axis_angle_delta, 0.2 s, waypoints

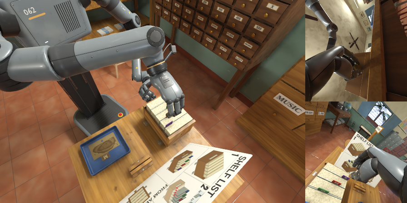R 678 46 236, 15 -3 -99, 93 -33 15, 19, tips 17 29 124, 25 64 125, 6 64 125, -14 65 121. L 527 125 56, 96 -27 -1, 21 79 -58, 13, tips 18 -33 123, 25 -64 124, 6 -63 124, -14 -59 121. Camera 792 -212 661, -35 45 -82, 77 64 2

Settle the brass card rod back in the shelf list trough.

right position: 0.0 0.0 0.0; thumb: 0.0 -0.1 0.0; index: 0.0 0.0 0.0; middle: 0.0 0.0 0.0; ring: 0.0 0.0 0.0
left position: 0.1 0.0 0.4; rotation: 0.96 -0.28 -0.02 30.1; gripper: 0.1; thumb: 0.4 -3.0 -1.3; index: -0.2 1.9 -0.7; middle: 0.0 0.9 -0.4; ring: 0.0 0.0 0.0
